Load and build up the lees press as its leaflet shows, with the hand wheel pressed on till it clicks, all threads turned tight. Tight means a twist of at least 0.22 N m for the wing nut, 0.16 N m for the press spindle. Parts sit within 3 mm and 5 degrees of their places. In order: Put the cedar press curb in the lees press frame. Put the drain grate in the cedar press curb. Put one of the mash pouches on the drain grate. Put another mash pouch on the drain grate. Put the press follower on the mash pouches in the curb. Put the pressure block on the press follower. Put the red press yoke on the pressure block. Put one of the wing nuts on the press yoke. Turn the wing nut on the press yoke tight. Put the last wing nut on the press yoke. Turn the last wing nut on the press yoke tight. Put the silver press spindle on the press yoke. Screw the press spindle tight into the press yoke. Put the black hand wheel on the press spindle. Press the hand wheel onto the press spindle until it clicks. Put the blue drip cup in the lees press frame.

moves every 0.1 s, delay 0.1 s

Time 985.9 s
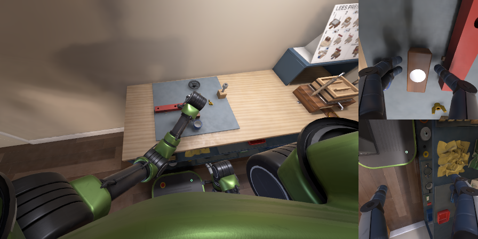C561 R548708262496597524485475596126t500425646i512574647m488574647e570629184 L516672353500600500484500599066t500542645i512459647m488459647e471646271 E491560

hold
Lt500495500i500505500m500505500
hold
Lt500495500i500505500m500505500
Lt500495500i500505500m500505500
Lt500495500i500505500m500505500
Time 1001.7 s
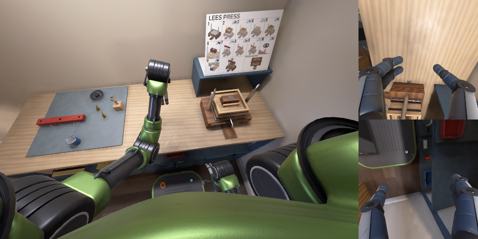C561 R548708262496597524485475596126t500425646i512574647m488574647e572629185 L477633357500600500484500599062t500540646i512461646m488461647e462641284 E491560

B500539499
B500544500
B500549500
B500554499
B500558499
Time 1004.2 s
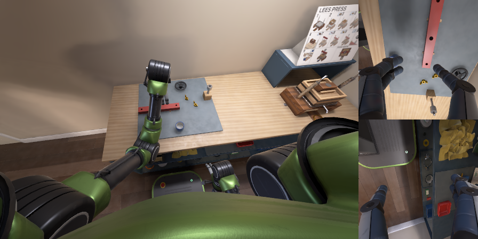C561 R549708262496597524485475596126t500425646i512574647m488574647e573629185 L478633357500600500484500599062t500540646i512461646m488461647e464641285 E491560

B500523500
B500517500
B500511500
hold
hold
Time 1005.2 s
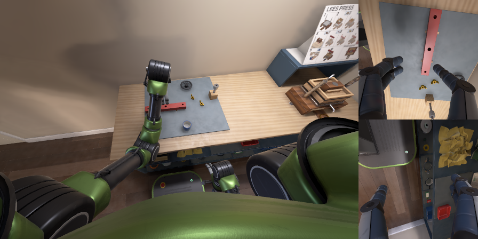C561 R548708262496597524485475596126t500425646i512574647m488574647e570629184 L478633357500600500484500599062t500540646i512461646m488461647e461641284 E491560

L496531514
L494549522
L493558525500501500500
L494553523
L495541517
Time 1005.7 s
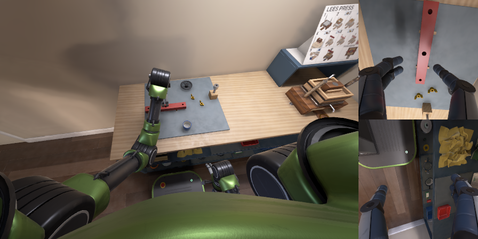C561 R548708262496597524485475596126t500425646i512574647m488574647e570629184 L476650365500600499485501599062t500540646i512461646m488461647e458644281 E491560

L497523510
hold
hold
hold
hold
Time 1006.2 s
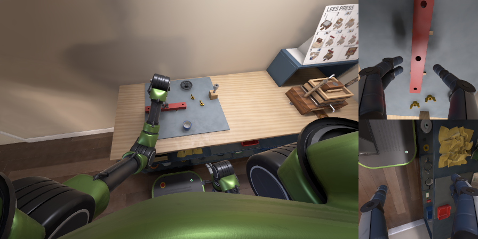C561 R548708262496597524485475596126t500425646i512574647m488574647e571629184 L475659369500600500485500599062t500540646i512461646m488461647e457645279 E491560

L500510499
L501521499
L501529499
L501530499
L500527499
L500522499
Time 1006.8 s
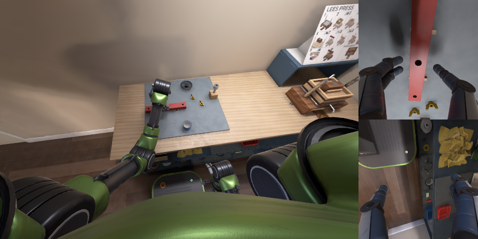C561 R548708262496597524485475596126t500425646i512574647m488574647e571629184 L476667369500600500485500599062t500540646i512461646m488461647e456647276 E491560

L499513499
L499507499
hold
hold
hold
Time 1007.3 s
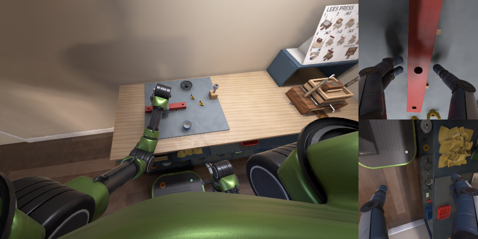C561 R548708262496597524485475596126t500425646i512574647m488574647e571629184 L476674369500600500485500599062t500540646i512461646m488461647e455648274 E491560

hold
hold
L500499499
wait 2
Lt500495500i500505500m500505500
hold
Lt500495500i500505500m500505500
Lt500495500i500505500m500505500
Lt500495500i500505500m500505500
Lt500495500i500505500m500505500
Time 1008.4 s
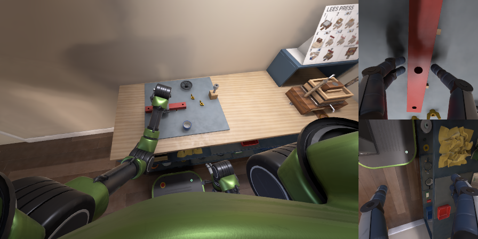C561 R548708262496597524485475596126t500425646i512574647m488574647e571629184 L476674369500600500485500599051t500534646i512466646m488467647e455648274 E491560

Lt500495500i500505500m500505500
Lt500495500i500505500m500505500
L500499499t500495500i500505500m500505500
Lt500499500i500505500m500505500
Lt500494498i500504499m500504499
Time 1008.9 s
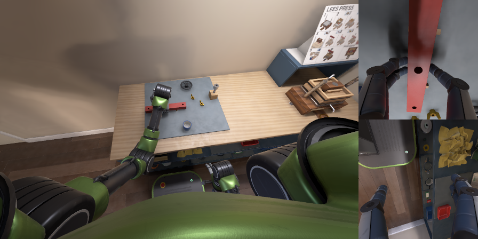C561 R548708262496597524485475596126t500425646i512574647m488574647e571629184 L476674369500600500485500599037t500528646i512474647m488474647e455648274 E491560

Lt500481493i500513496m500513496
Lt500470487i500521493m500522492
Lt500467485i500524491m500525491
L501490499i500525491
L504474498t500469486m500525491
L515455497m500526490
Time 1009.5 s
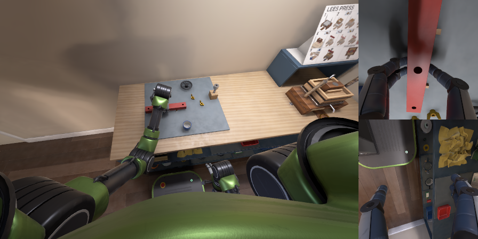C561 R548708262496597524485475596126t500425646i512574647m488574647e571629184 L476673368500600499485501599034t500525644i512475646m488475646e455648274 E491560

L531440494
L548437491
L561442489500499500500
L568447487
L570450487
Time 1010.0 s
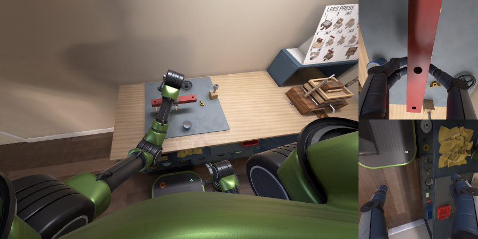C561 R548708262496597524485475596126t500425646i512574647m488574647e571629184 L494650366500600500485500599033t500525644i512475646m488475646e464642281 E491560

L570451486
L570451486
L570451486
L569451486
L569451486
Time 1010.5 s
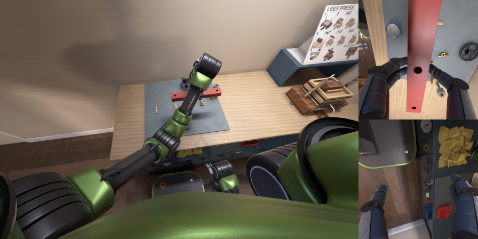C561 R548708261496597524485475596126t500425646i512574647m488574647e570629184 L525629360500600500484500599033t500525644i512475646m488475646e484628288 E491560

L569451486
L568451486
L566452487
L558457488
L545466490
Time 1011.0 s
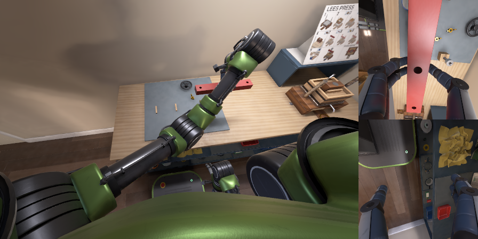C561 R548708262496597524485475596126t500425646i512574647m488574647e570629184 L556609355500600500484500599033t500525644i512475646m488475646e504605290 E491560

L528477493
L512487496
L503494498
hold
hold
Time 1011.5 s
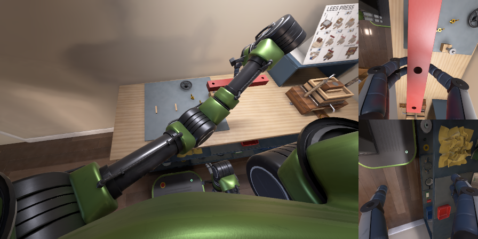C561 R548708262496597524485475596126t500425646i512574647m488574647e571629184 L566603354500600500484500599033t500525644i512475646m488475646e512592289 E491560

hold
B500499500
B500495500
B500490500
L500497499500499500500 B500486500
B500481500
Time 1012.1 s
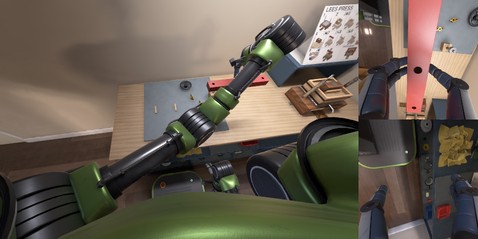C561 R549708262496597524484475596126t500425646i512574647m488574647e571629184 L566603354500600500484500599033t500525644i512475646m488475646e513592290 E492560

L500496498 B500476500
B500471499
B500467499
B500463500
B500459500
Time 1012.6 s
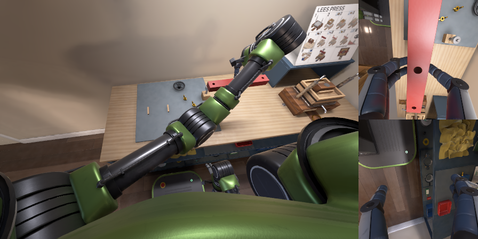C561 R548708262496597524485475596126t500425646i512574647m488574647e571629184 L566603354500600500484500599033t500525644i512475646m488475646e513592289 E491560

B500455499
B500452499
B500449500
Lt500470487i500526490 B500446500
B500443500
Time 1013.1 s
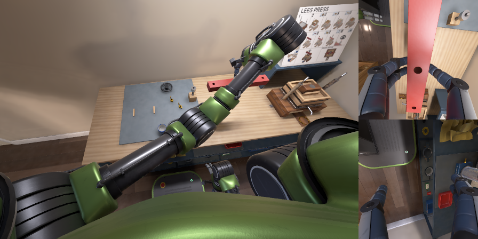C561 R548708262496597524485475596126t500425646i512574647m488574647e570629184 L566603354500600500484500599033t500525644i512475646m488475646e512592289 E491560

B500441499
B499440499
B499438499
B500437500
B500436500
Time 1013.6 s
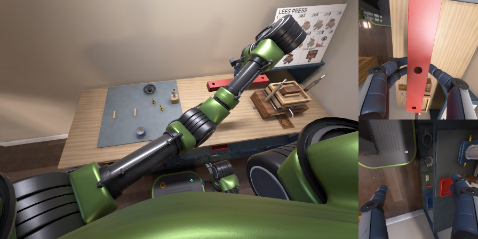C561 R548708262496597524485475596126t500425646i512574647m488574647e570629184 L566603353500600500483500599033t500525644i512475646m488475646e512592289 E491560

B500436499
B500436499
B500437499
B500438499
B500439499
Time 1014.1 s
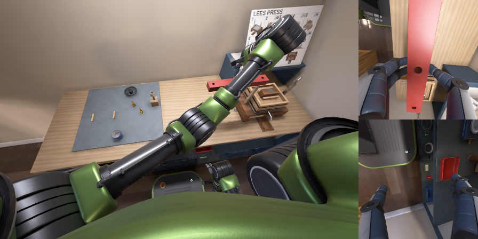C561 R548708261496597524485475596126t500425646i512574647m488574647e570629184 L566603353500600500483500599033t500525644i512475646m488475646e512592289 E491560

B500441500
B500443500
B500445499
B500448499
B500451500
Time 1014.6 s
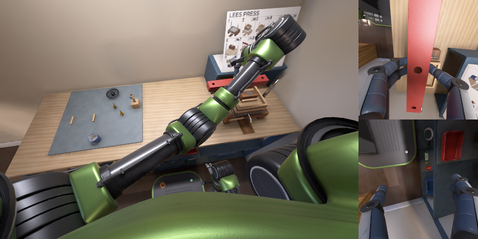C561 R548708262496597524485475596126t500425646i512574647m488574647e570629184 L566603353500600500483500599033t500525644i512475646m488475646e512592289 E491560

B500454500
B500457500
B500461500
B500466499
B500470499
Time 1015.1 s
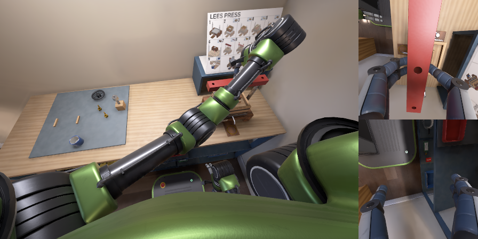C561 R548708262496597524485475596126t500425646i512574647m488574647e570629184 L566603353500600500483500599033t500525644i512475646m488475646e511592289 E491560

B500474500
B500479500
B500484500
B500489500
B500494500
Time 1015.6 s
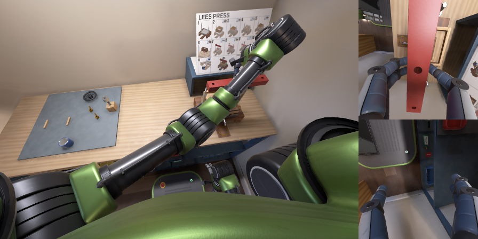C561 R548708262496597524485475596126t500425646i512574647m488574647e570629184 L566603353500600500483500599033t500525644i512475646m488475646e511592289 E491560

hold
hold
hold
hold
hold
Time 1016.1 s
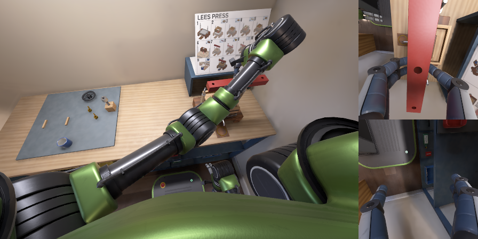C561 R548708262496597524485475596126t500425646i512574647m488574647e571629184 L566603354500600500483500599033t500525644i512475646m488475646e512592289 E491560

L495502499
L490508500t500471488m500527489
L488512501
L492510500
L496506499
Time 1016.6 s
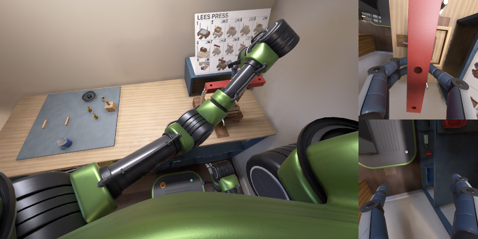C561 R548708262496597524485475596126t500425646i512574647m488574647e570629184 L564606354500600500483500599034t500525644i512475646m488475646e510596289 E491560

hold
hold
hold
hold
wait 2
L498496498
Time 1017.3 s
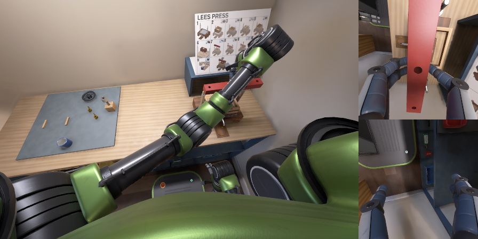C561 R548708262496597524485475596126t500425646i512574647m488574647e570629184 L563608354500600500483500599033t500525644i512475646m488475646e510598289 E491560

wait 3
L497498506
L496499514
L495500521
L495501522
L496503518500500500500
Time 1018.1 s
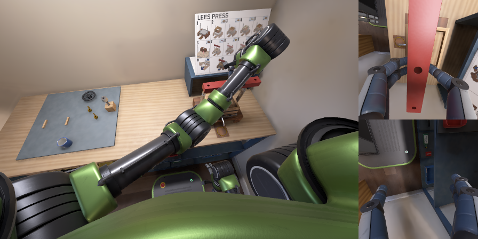C561 R548708262496597524485475596126t500425646i512574647m488574647e570629184 L562609358500600500483500599033t500525644i512475646m488475646e509596291 E491560

L496505511
L497503505
L498500501500500500500
hold
hold
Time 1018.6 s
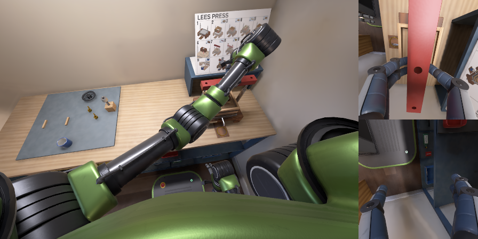C561 R548708261496597524485475596126t500425646i512574647m488574647e570629184 L561612364500600499483501599033t500525644i512475646m488475646e507594294 E491560

hold
hold
L500498499
L500500499
L500502498500501499500
L499503498
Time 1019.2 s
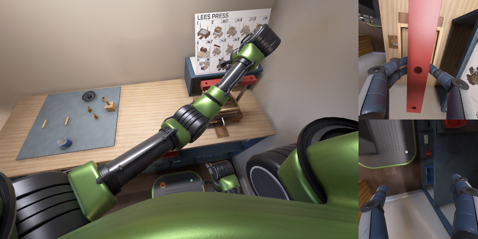C561 R548708262496597524485475596126t500425646i512574647m488574647e570629184 L561612364500600499484501599033t500525644i512475646m488475646e508594294 E491560

L498503498
L498504499
L499504499
L499503498
L499503498
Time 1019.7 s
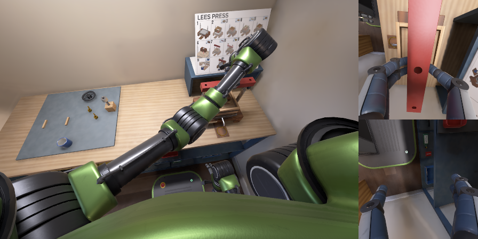C561 R548708262496597524485475596126t500425646i512574647m488574647e570629184 L561616364500600499484501599033t500525644i512475646m488475646e507596293 E491560

L499503498
L499503499
L499503499
L499504498
L499504498
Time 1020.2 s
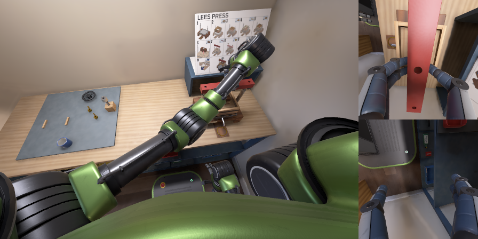C561 R548708262496597524485475596126t500425646i512574647m488574647e570629184 L561618364500600499484501599033t500525644i512475646m488475646e506598293 E491560

L499504498
L498503498
L498504498
L499504499
L499506499
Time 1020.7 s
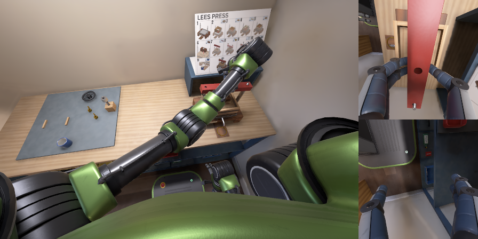C561 R548708262496597524485475596126t500425646i512574647m488574647e570629184 L561621364500600499484501599033t500525644i512475646m488475646e506599293 E491560

L499496499
hold
hold
hold
L498495498
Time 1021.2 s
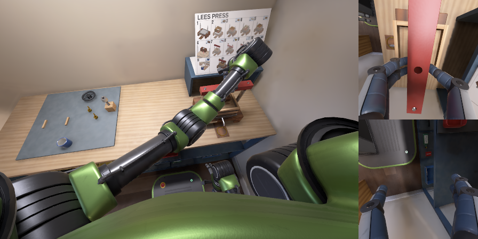C561 R548708261496597524485475596126t500425646i512574647m488574647e570629184 L561621364500600499484501599033t500525645i512475646m488475646e506599292 E491560

hold
hold
L499498499
L499500498t500471489i500526489
L499502498
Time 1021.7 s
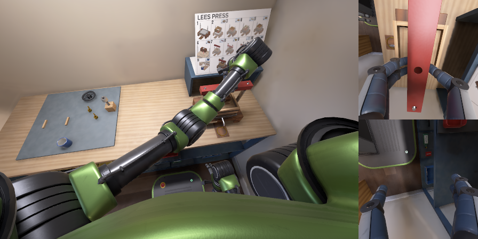C561 R548708261496597524485475596126t500425646i512574647m488574647e570629184 L561621364500600499484501599033t500526645i512475646m488475646e506599293 E491560

L499503498
L499503499
L499503499
L499503499
L499503499
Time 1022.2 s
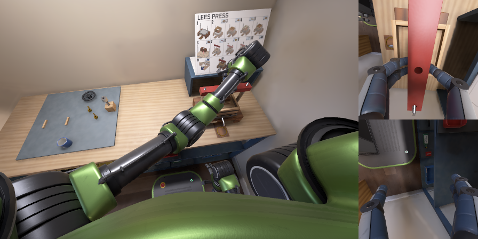C561 R548708262496597524485475596126t500425646i512574647m488574647e570629184 L561624364500600499484501599034t500526645i512475646m488475646e506600292 E491560

hold
hold
L498501498t500473490i500523491m500524490
Lt500487497i500511497m500511497
Lt500501500i500499500m500499500
Lt500502500i500498500m500498500
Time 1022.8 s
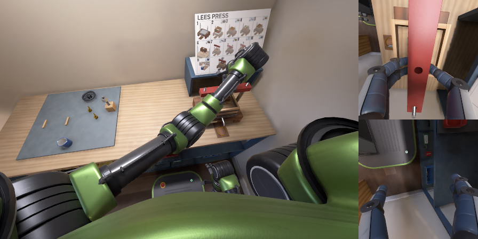C561 R548708262496597524485475596126t500425646i512574647m488574647e570629184 L561625364501600499484501599034t500526645i512475646m488475646e505601292 E491560

Lt500503500i500497500m500497500
L499500499t500503500i500497500m500497500
Lt500506500i500494500m500494500
Lm500494500
hold
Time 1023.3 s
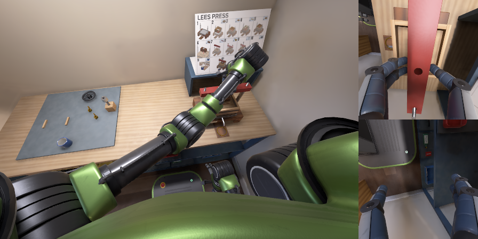C561 R548708262496597524485475596126t500425646i512574647m488574647e570629184 L561626364500600499484501599044t500531645i512470646m488471646e505601292 E491560

hold
hold
L499488499
L499472499
L490455499500497500500
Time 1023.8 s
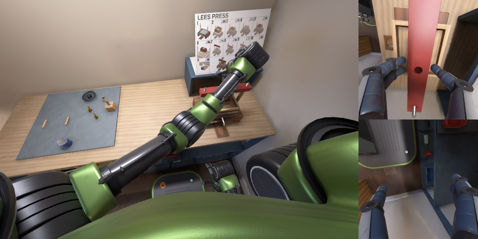C561 R548708262496597524485475596126t500425646i512574647m488574647e570629184 L561623364500600499484501599051t500535645i512467646m488466646e506601292 E491560

L476445499500494501500
L455453499500490501500
L436471500501485500500
L423489500501482500500
L418498500501481500500
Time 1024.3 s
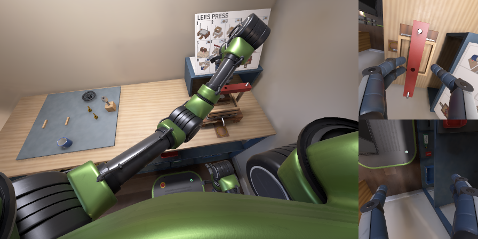C561 R548708262496597524485475596126t500425646i512574647m488574647e570629184 L545606365500600500471500596051t500535645i512467646m488466646e503599296 E491560

L417501499504483501500
L417504498508484501500
L418506497511485501500
L418508498511485501500
L418509499509484502500
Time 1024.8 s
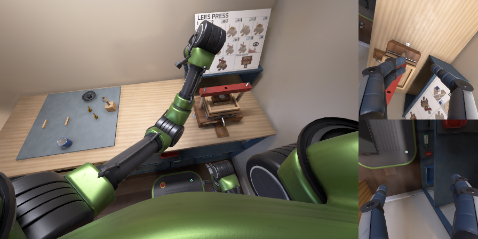C561 R548708262496597524485475596126t500425646i512574647m488574647e570629184 L509607364500599511448491585051t500535645i512467646m488466646e488616297 E491560

L418511499506483502500
L418513499504483502500
L418513499503482502500
L418513500502482502500
L419514500501481502500
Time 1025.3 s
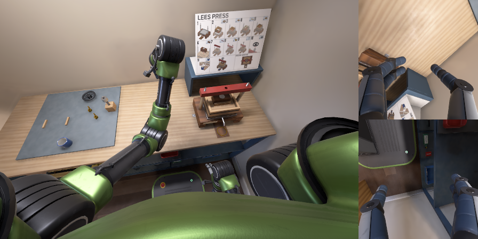C561 R548708262496597524485475596126t500425646i512574647m488574647e570629184 L473612364494598519428483567051t500535645i512467646m488466646e471629295 E491560

L419514500500481501500
L420514499499481500500
L420514499499481499500
L420515500498480498500
L420515500498480498500
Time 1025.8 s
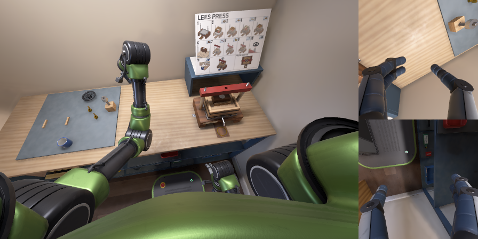C561 R548708262496597524485475596126t500425646i512574647m488574647e571629184 L437618365490598515411484544051t500535645i512467646m488466646e453634295 E491560

L420515500497480497500
L420514500497479496500
L420513500497478496500
L420513500497478495500
L420513500496478495500
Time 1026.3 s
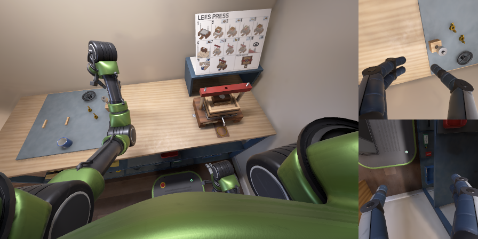C561 R549708262496597524485475596126t500425646i512574647m488574647e571629184 L402625365492599507401491514051t500535645i512467646m488466646e435632297 E491560

L420513500496478494500
L420512500496477495500
L420512500497478496500
L421511499499479498500
L426516499500482500500
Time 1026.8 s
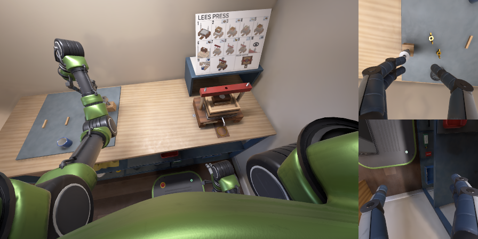C561 R549708262496597524485475596126t500425646i512574647m488574647e571629184 L366631365500600499402500479051t500535645i512467646m488466646e415622301 E491560

L433523499501484501500
L450535500501488501500
L469544500501492501500
L486551500
L496552500
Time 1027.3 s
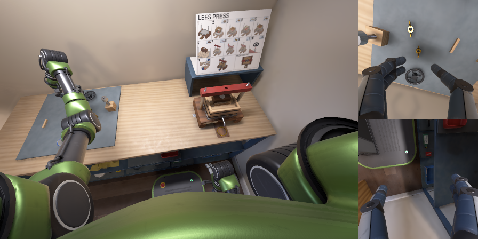C561 R549708262496597524485475596126t500425646i512574647m488574647e571629184 L342646365501600499408500460051t500535645i512467646m488466646e402613301 E491560

L500548500
L501540500
L501525500
L502512499
L501503499
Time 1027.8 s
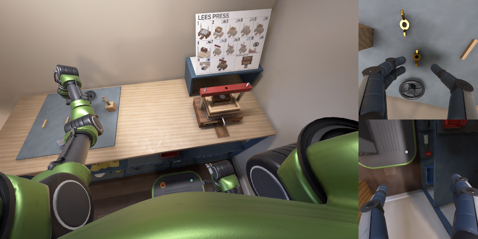C561 R549708262496597524485475596126t500425646i512574647m488574647e571629184 L341664365500600500409500460051t500535645i512467646m488466646e402617299 E491560

hold
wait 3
L502499500
L503498500
hold
hold
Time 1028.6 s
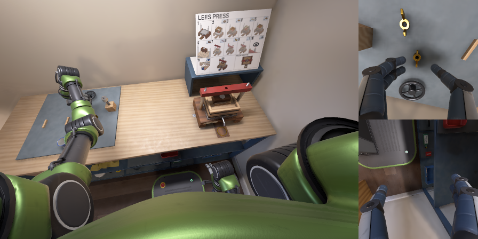C561 R549708262496597524485475596126t500425646i512574647m488574647e571629184 L341664365500600500408500460051t500535645i512467646m488466646e403617299 E491560

hold
L501501499t500495500i500504500m500505500
L501503499500499500500t500488500i500511500m500512500
L501505499t500488500
L501505500t500496499i500502500m500502500
L501507500t500487496i500510498m500510498
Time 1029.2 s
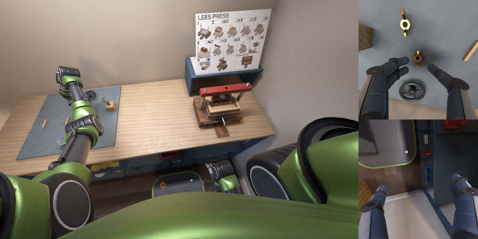C561 R549708262496597524485475596126t500425646i512574647m488574647e571629184 L342665365500600500409500459033t500525645i512475646m488475646e403617299 E491560

L501509499500499500500t500498500i500500501m500501500
L501514499t500489497i500508498m500509498
L501518499t500504502i500500501m500499501
L501522499t500496499i500505499m500504499
L501522499t500506502i500498501m500497501
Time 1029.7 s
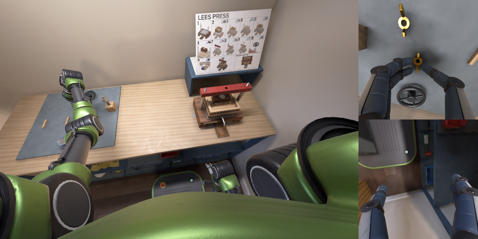C561 R549708262496597524485475596126t500425646i512574647m488574647e571629184 L342671365500600500409500458018t500516643i512481645m488482645e403617299 E491560

L501516499i500498501
hold
Lt500502501
hold
L500499499
Lt500496500i500504500m500503500
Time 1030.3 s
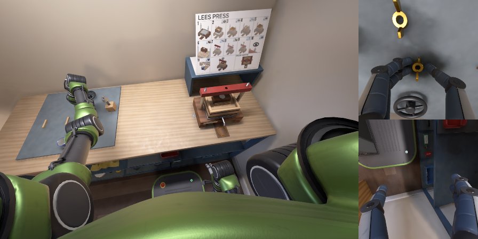C561 R549708262496597524485475596126t500425646i512574647m488574647e571629184 L342677365500600500409500458025t500522645i512479646m488479646e403617299 E491560

Lt500495500i500505500m500504500
Lt500495500
Lt500495500i500505500m500504500
Lt500495500i500505500m500504500
Lt500497500i500501500
